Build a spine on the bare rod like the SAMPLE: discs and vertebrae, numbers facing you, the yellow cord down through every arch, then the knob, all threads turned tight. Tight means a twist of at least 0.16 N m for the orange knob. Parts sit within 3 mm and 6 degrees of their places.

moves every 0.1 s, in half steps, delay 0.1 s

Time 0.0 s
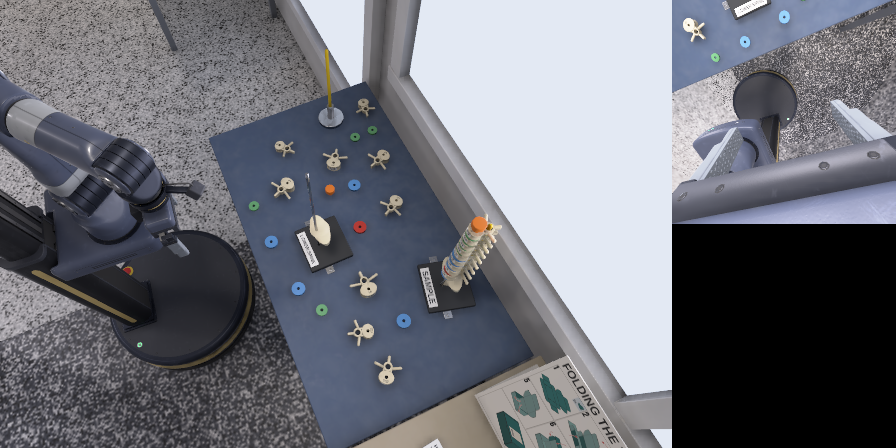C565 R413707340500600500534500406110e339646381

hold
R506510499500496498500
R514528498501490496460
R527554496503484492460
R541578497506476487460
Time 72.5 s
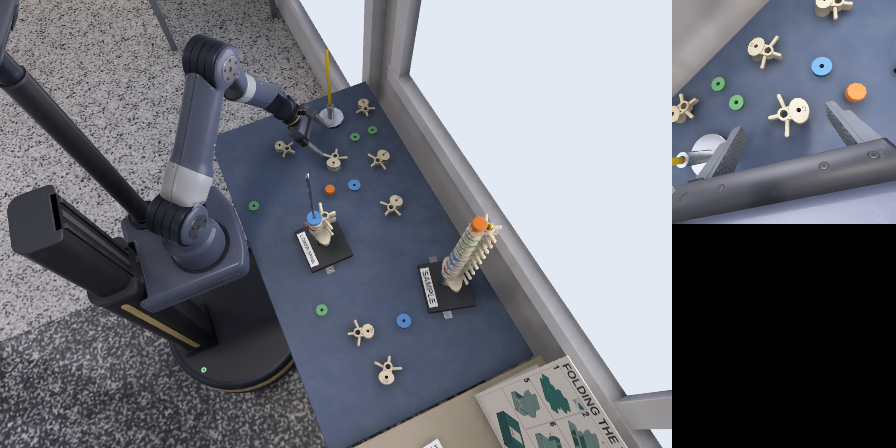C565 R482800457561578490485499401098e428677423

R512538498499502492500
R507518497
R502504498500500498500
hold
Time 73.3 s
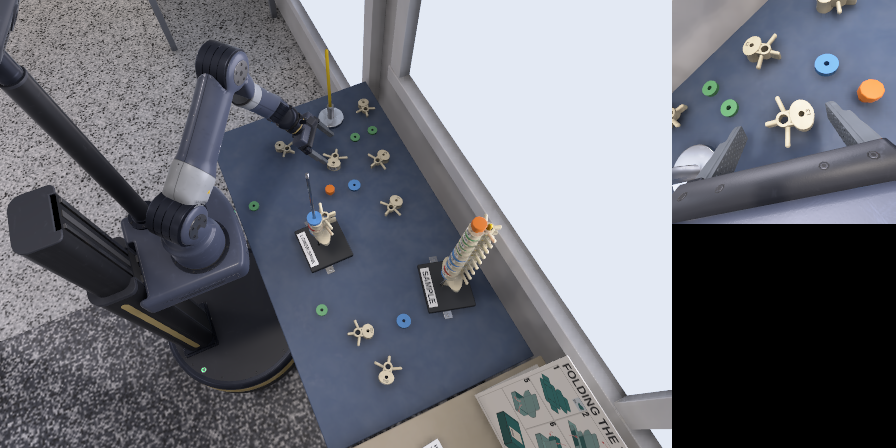C565 R486809457566574488483500402098e431688430

R523546494
R519546495
R513538494
R507528497
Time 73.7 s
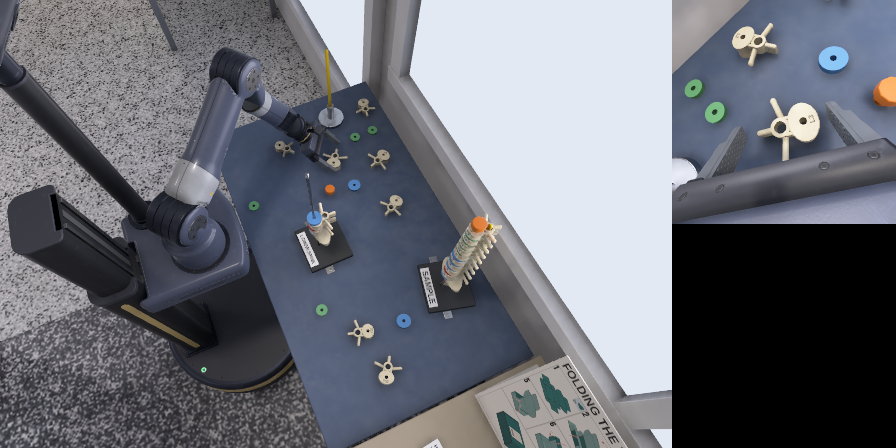C565 R490819456566574488482499402098e436696433

R502520498
hold
hold
R498498498
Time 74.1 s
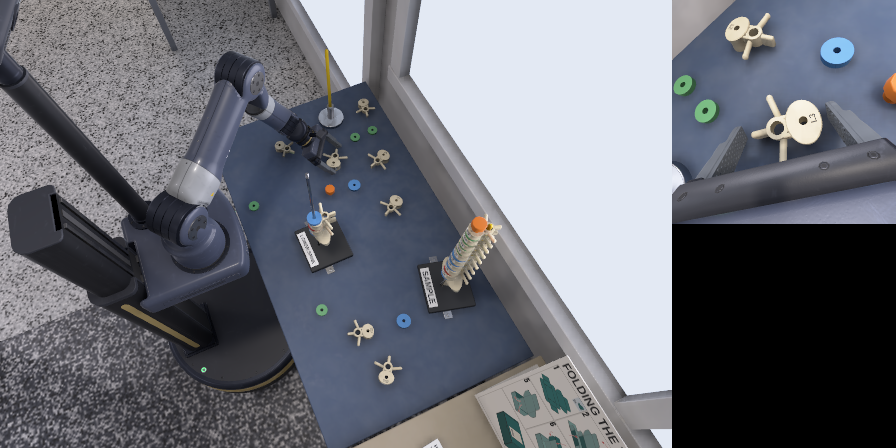C565 R491822456566574488482500402098e438700435

R498498498500500500460
R498498498500500500460
R500498498500500500460
R500498498500500500460
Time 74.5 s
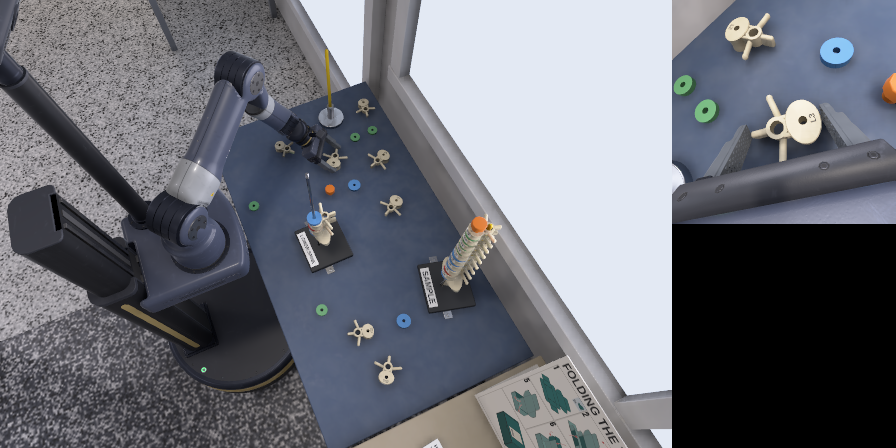C565 R491822456566574488482500402081e438700435

R500498498502502500460
R498498498502500500490
R498500498500500500490
R500500498500500500490
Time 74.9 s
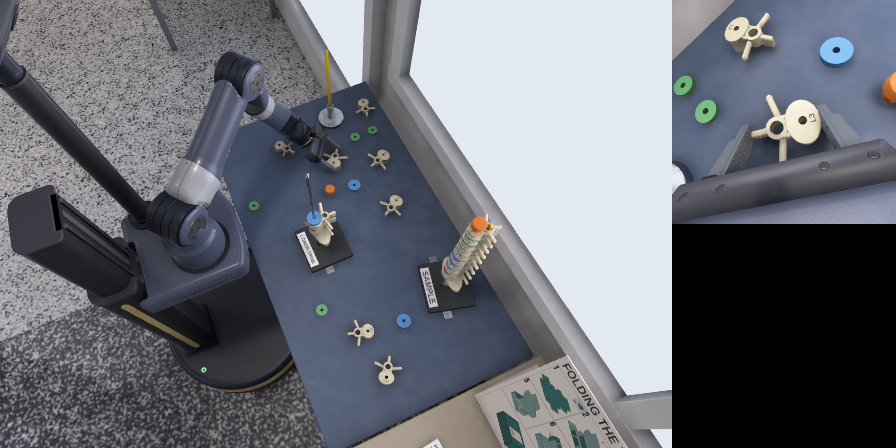C565 R491822455566575488482500402078e438700434

hold
hold
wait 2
R499478496
R497454491500504500500
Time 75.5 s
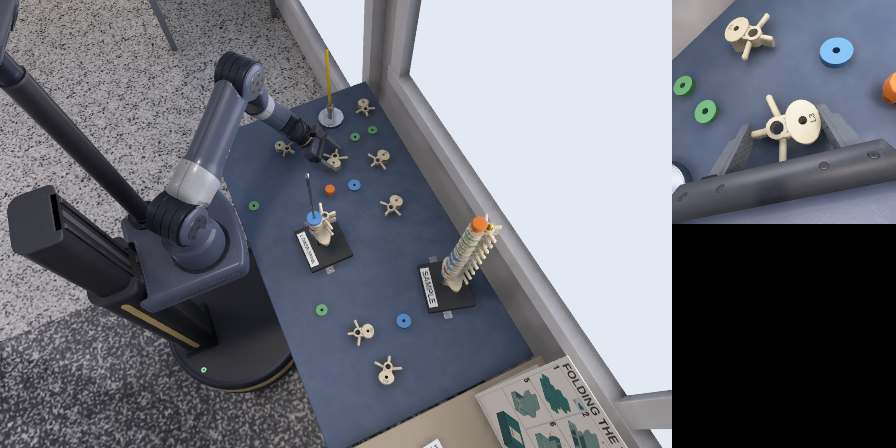C565 R491822455566575488482500402078e438700434

R497424479500508500500
R495406467500514500500
R493396454500518500500
R490396448498522500500
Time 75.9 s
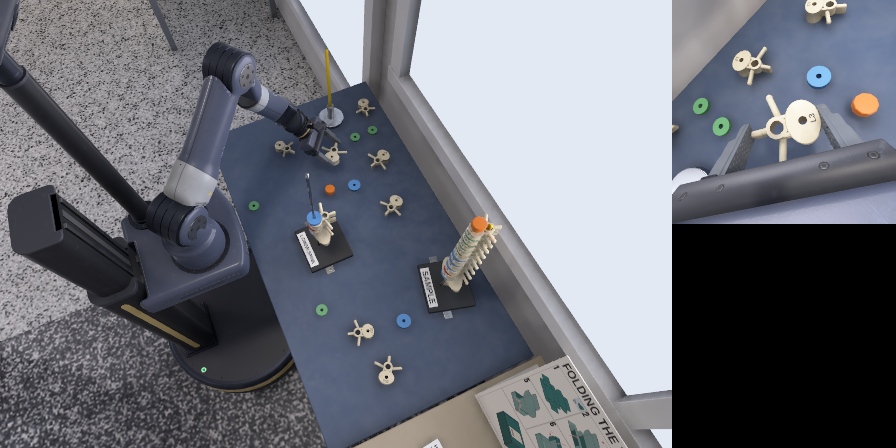C565 R490805451565575484475500403078e435688428

R491398444498524500500
R491398442500524500500
R492400440500524498500
R492400440498524498500
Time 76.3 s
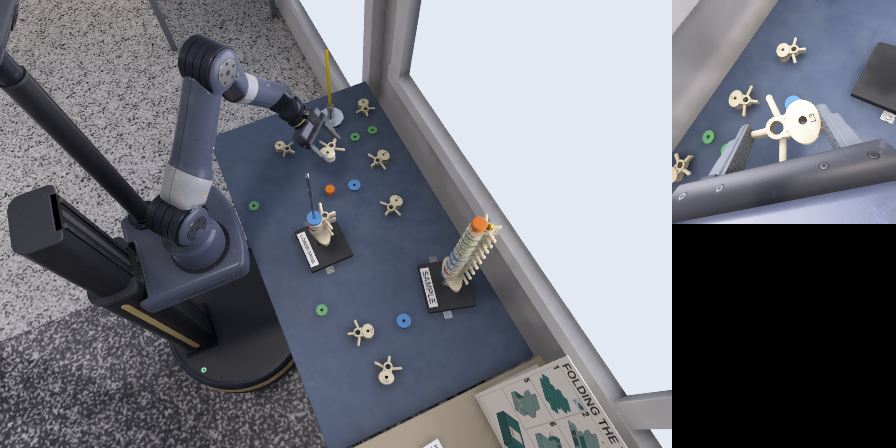C565 R489783439561575473459500409078e430671415

R490400440498526500500
R490402440498526500500
R492400438500526500500
R492400438500524500500
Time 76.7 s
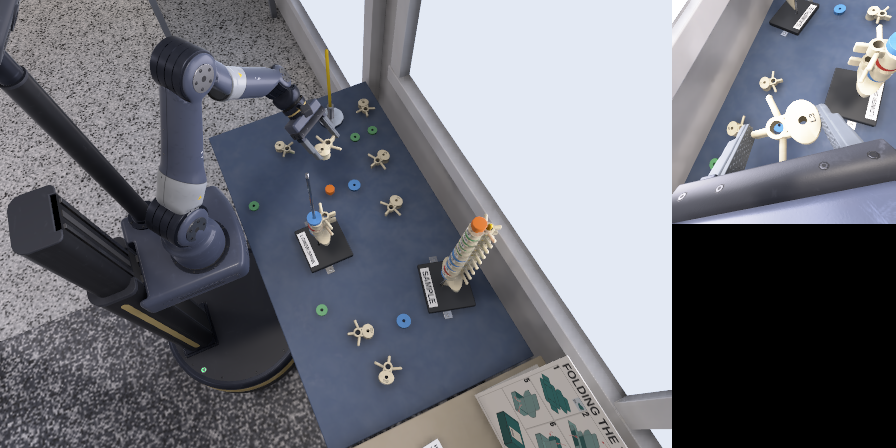C565 R487762427556574462444500417078e423659401

R492402436498524500500
R492404436498526500500
R492404434500526500500
R491404432500526500500
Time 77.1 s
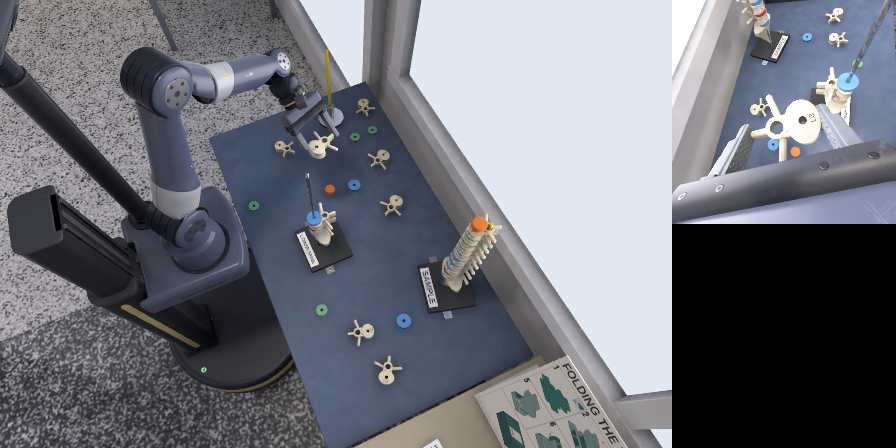C565 R485741413548574453429500429078e416651386

R491408428500526500500
R494412424498526500500
R493418418498526500500
R493426416500526500500
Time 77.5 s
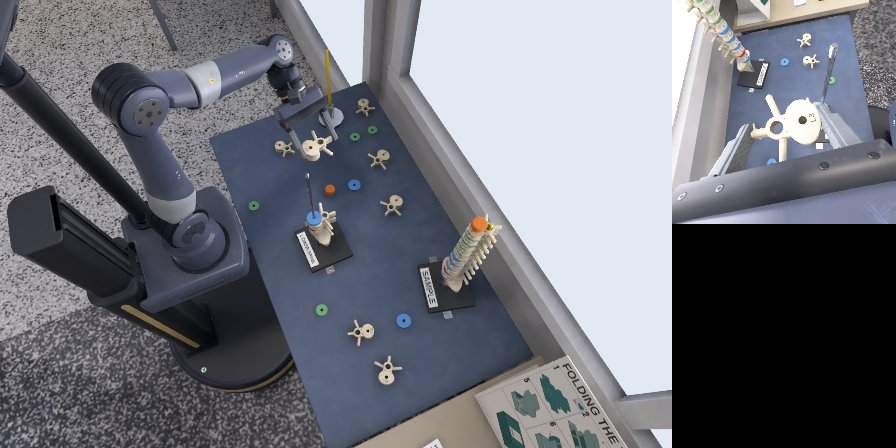C565 R484722398538574445417500444078e409647373

R495438418500524500500
R496452424498520500500
R499476445498514500500
R500492465500508500500
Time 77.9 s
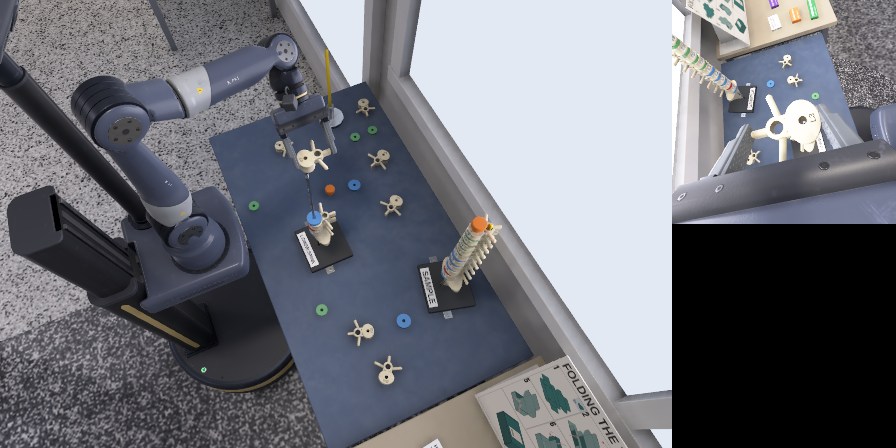C565 R483710381528575440409500458078e403646365

R499500482498504500500
hold
hold
hold
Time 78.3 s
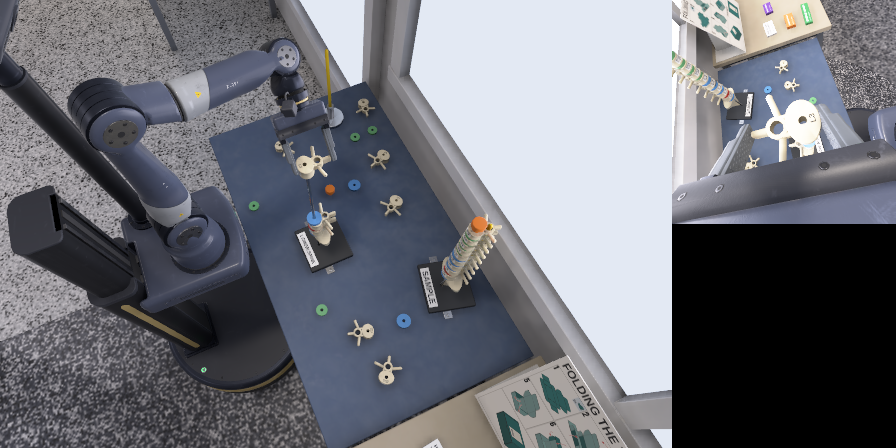C565 R483710378527574438408500460078e402646364

hold
hold
R502500500
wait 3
R500510498
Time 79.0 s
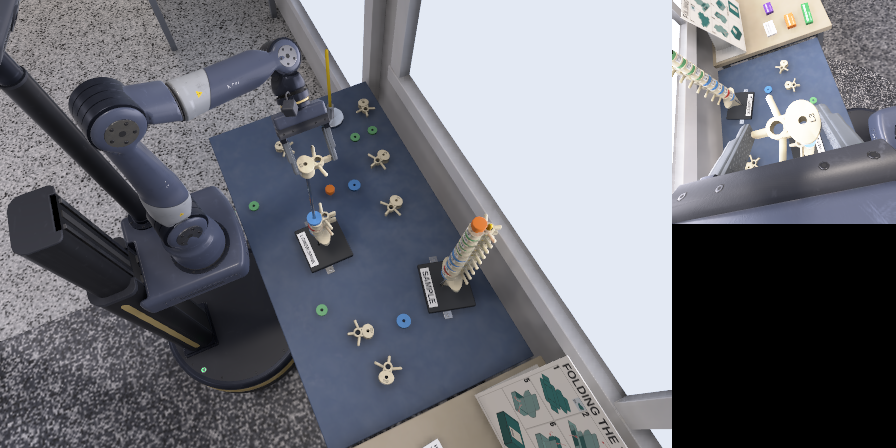C565 R483710378527574438408500460078e402646364

R500520498502500502500
R500526498
R498530498
R498548500
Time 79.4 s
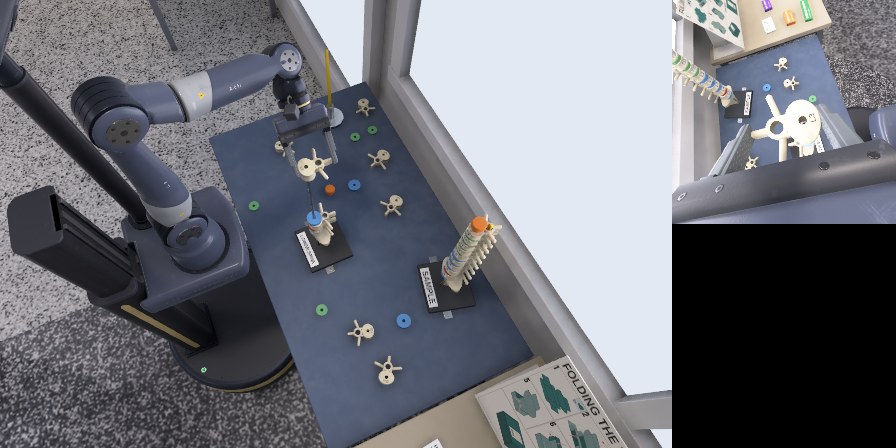C565 R483714378526575439408499460078e403646364

R500564500
R500576500
R500582498
R500584498
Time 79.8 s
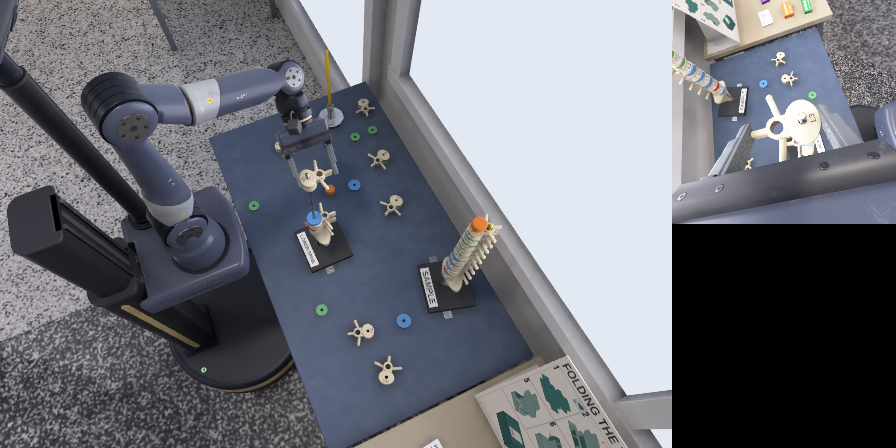C565 R483727378526575439408499460078e407646367

R500584500
R500586500
R500586500
R500584498
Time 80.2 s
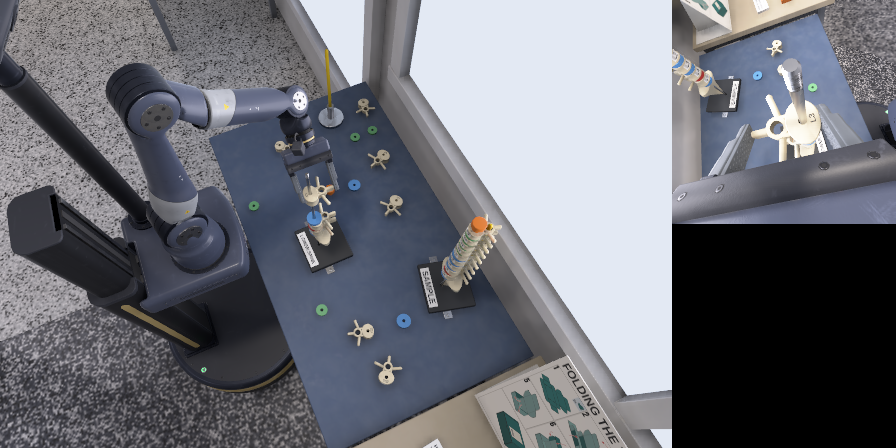C565 R483745378526574438408499461078e416648374

R500580498
R500572500
R500560500
R500544498
